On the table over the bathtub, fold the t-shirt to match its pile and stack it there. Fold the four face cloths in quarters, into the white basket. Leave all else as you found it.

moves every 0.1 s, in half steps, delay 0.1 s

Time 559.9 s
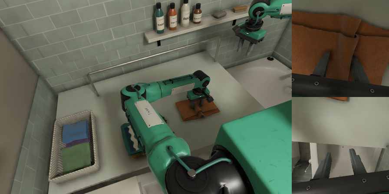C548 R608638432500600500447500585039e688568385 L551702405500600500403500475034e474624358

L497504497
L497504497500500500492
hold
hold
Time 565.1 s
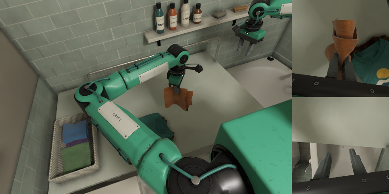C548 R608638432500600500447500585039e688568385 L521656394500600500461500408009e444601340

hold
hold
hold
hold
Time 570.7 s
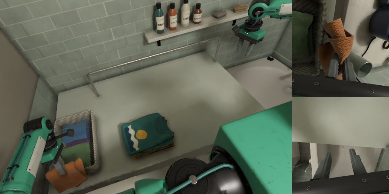C548 R607638432500600500447500585039e687569385 L394670307515587454527451417009e417603247

L486524551478502494500
L487524553480502495500e488510602
L486526551483500494500
L486524549485500495500
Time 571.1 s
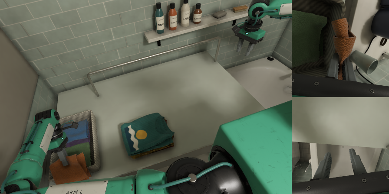C548 R607638432500600500447500585039e687569385 L390677320520578441524437426009e415606268

L490520537488500497500
L493514525492500498500
L497506512496500500500
hold
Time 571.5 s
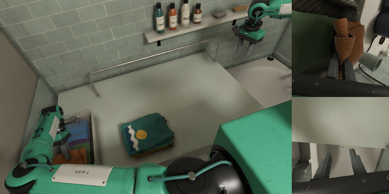C548 R607638432500600500447500585039e688569385 L388680325520575437523433429009e415609280

hold
hold
L503496499498500499500
hold
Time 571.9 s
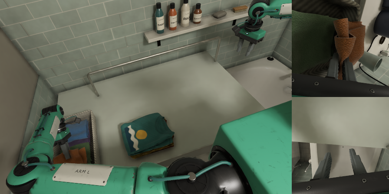C548 R607637432500600500447500585039e688569385 L388680325520574436523433429009e416609280

hold
hold
L501498503
L499498511
L497500521
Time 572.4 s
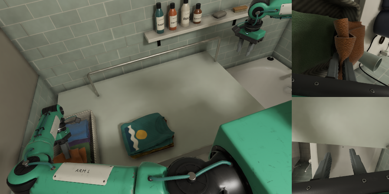C548 R607637432500600500447500585039e688569385 L388680326520574436523433429009e416609282

L495502524498502499500
L495504524
L495504524
L495506524
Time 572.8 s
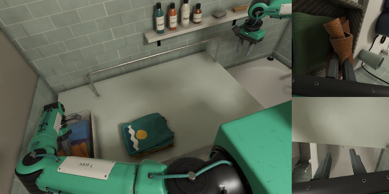C548 R607638432500600500447500585039e688569385 L387681332520574436522433429009e417611289

L494508523
L494510522
L496512522501502503500
L494514522
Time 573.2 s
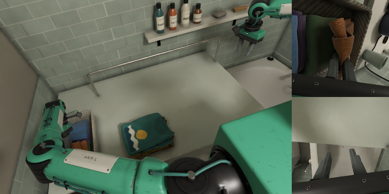C548 R607638432500600500447500585039e688569385 L385684338520574436522433429009e419613296

L495514520504500502500
L498512514
L499508506502500501500
L501504503
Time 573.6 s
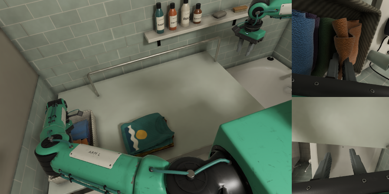C548 R607638432500600500447500585039e688569385 L384687341519576437522435428009e421615301

hold
hold
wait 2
L503496497
L505494498
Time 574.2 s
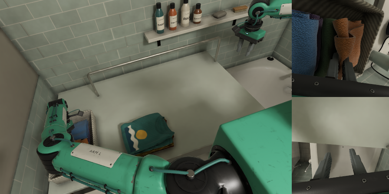C548 R607638432500600500447500585039e688569385 L384688342519576438522435427009e421615301

hold
hold
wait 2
L503502499
L503504499502500501500
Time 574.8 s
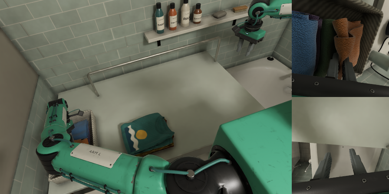C548 R607638432500600500447500585039e688569385 L384688342519576438522435427009e421615301

L501508498
L500510496503500499500
L502512496
L501510498502498501500
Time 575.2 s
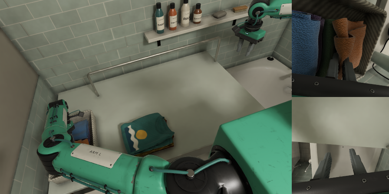C548 R607638432500600500447500585039e688569385 L384690341519577439522436426009e421617300

L501508498e506500511
L501504498502500501500
L503500499
hold
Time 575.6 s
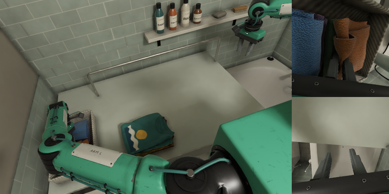C548 R607638432500600500447500585039e688569385 L383692342519578440523437426009e421616301

hold
hold
L503496495500500500508
L503494493500500500512
L504492491
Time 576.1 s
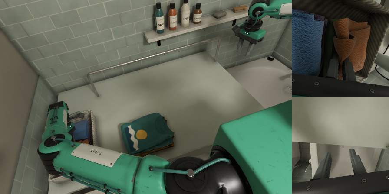C548 R607638432500600500447500585039e688569385 L384692341519578440523437426021e421616300

L506490492500500500513
L505488489
L505490489500500500506
L504492491
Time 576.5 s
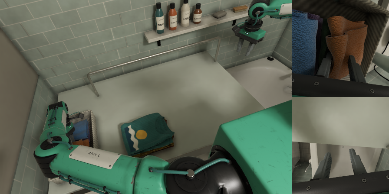C548 R607638432500600500447500585039e688569385 L384690339519578440523437426040e419615297

hold
L503496497
L503496497
hold
hold
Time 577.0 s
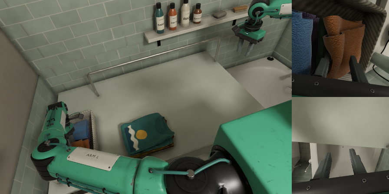C548 R607638432500600500447500585039e688569385 L385690339519578440523437426040e419614296

L499490506
L496484514
L494476522
L494472528
L492470532
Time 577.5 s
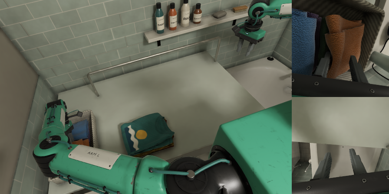C548 R607638432500600500447500585039e688569385 L383686342519578440523437426040e421614301

L492472532502500501503
L495472524505500503500
L500470515511500505505
L503468503519500507500
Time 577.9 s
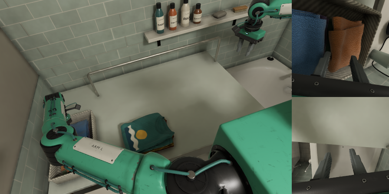C548 R607638432500600500447500585039e688569385 L382681349518580442524439424046e421612304

L509470500526500510505
L516472499528500511500
L522472501529500509504
L526472501529500509500e487478428
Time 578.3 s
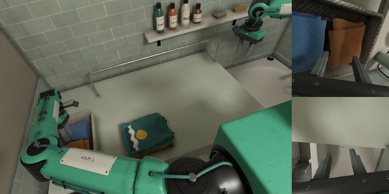C548 R607637432500600500447500585039e688569385 L383675349512590458527456414055e416607287

L529472498529500509504
L533476495529500509500
L534478494525498507500
L528482491520498505500
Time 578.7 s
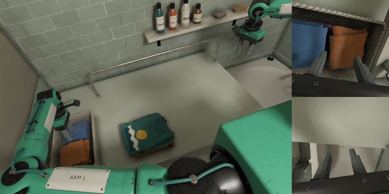C548 R607637432500600500447500585039e688569385 L390669349505598481529480407059e415603271

L520486494514500504500
hold
L504496500
hold
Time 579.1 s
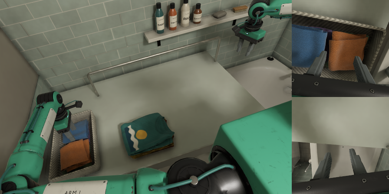C548 R607637432500600500447500585039e688569385 L393668348503599487530486406059e415603266

hold
R504498495500500500511 L510484498503500499508
R505496494500500500528 L518468499504500500521
R506494492 L525452503505500503500
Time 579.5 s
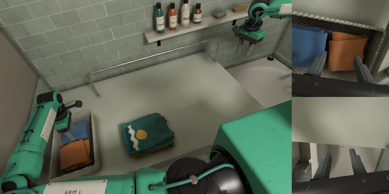C548 R607638432500600500447500585049e688568385 L394666348504599488530487405075e415602264

R507494490500500500523 L533442504507500503511
R508494488 L538440504508500502500
R505494489499500502508 L540440503506502501506
R505494489 L540442503505504504500
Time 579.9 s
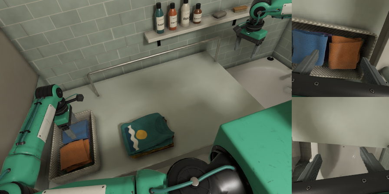C548 R608636430500600500447500585090e689568384 L401654349502600493530493405097e415601261

R505494489500500500508 L542444504504506506505
R505492489 L546446501504506506500
R505492489500500500508 L547448499504506506506
R505492489 L548448500502506505500
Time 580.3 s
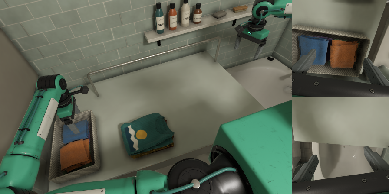C548 R609635428500600500447500585106e691568383 L410642350497600496526497403108e415599259

R505492489500500500504 L548452500502506505500
R503494493 L540464499503506503500
R504496495 L528474497
L514486498502502501500
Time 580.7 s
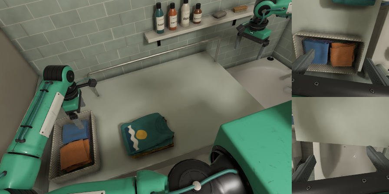C548 R609634426500600500447500585110e691568382 L419634350494600499522500402108e415598260

R502498496
hold
hold
hold
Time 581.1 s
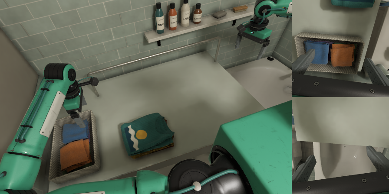C548 R609634426500600500447500585110e691568382 L420633350494600499521501402108e415598260

hold
hold
R505500498
hold
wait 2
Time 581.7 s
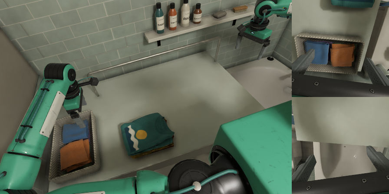C548 R610634426500600500447500585110e692568382 L420633350494600499521500402108e415598260

R501498498
hold
hold
hold
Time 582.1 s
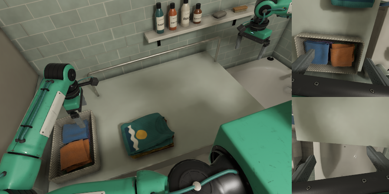C548 R610634426500600500447500585110e692568382 L420633350494600499521500402108e415598260

hold
hold
hold
hold
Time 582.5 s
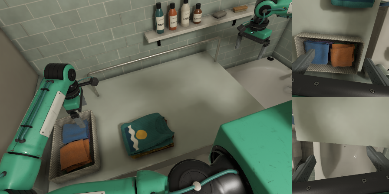C548 R610634426500600500447500585110e692568382 L420633350494600499521500402108e415598260

done
